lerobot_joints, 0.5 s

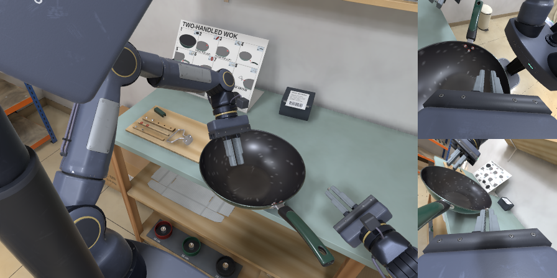R joints 81 43 57 117 54 38 1, 472 -238 159, 63 76 -16, 67 -42 61, 7. L joints -6 47 7 77 16 83 70, 453 20 155, -48 -54 -69, -82 55 14, 13. Torso joints 527. Base. Camera -70 -199 746, 64 38 -67, 51 -86 0
{"right_j1.pos": 80.7, "right_j2.pos": 43.1, "right_j3.pos": 57.2, "right_j4.pos": 116.8, "right_j5.pos": 54.2, "right_j6.pos": 37.6, "right_j7.pos": 0.6, "right_grip.pos": 6, "left_j1.pos": -5.7, "left_j2.pos": 47.1, "left_j3.pos": 6.6, "left_j4.pos": 76.9, "left_j5.pos": 16.3, "left_j6.pos": 82.8, "left_j7.pos": 70.3, "left_grip.pos": 12, "t1.pos": 526.8, "forward.pos": 0.0, "left.pos": 0.0, "turn_left.pos": 0.0}

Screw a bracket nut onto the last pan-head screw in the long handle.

{"right_j1.pos": 77.5, "right_j2.pos": 50.6, "right_j3.pos": 51.5, "right_j4.pos": 114.6, "right_j5.pos": 61.0, "right_j6.pos": 46.2, "right_j7.pos": 21.2, "right_grip.pos": 4, "left_j1.pos": -11.2, "left_j2.pos": 60.7, "left_j3.pos": 8.1, "left_j4.pos": 65.3, "left_j5.pos": 25.4, "left_j6.pos": 85.5, "left_j7.pos": 85.3, "left_grip.pos": 12, "t1.pos": 526.8, "forward.pos": 0.0, "left.pos": 0.1, "turn_left.pos": 0.0}
